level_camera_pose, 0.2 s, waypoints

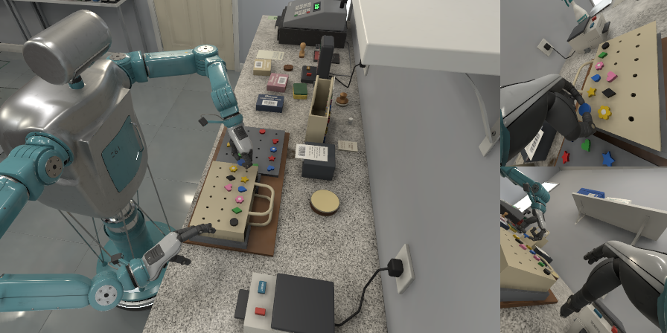R -132 705 408, 65 63 41, 52 -77 37, 96, tips 15 -12 123, 21 106 124, 4 106 125. L -28 750 740, 0 100 0, -61 0 79, 11, tips 17 -28 107, 18 -64 108, 7 -44 65. Base. Camera 859, 0 72 70, 100 0 0
R467676352565563541552423537096t500500500i500500500m500500500 L493688435500600500439500579011t500500500i500500500m500500500 B500500500

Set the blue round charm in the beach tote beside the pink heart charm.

L489688423500600500439500579007t500498499i500504498
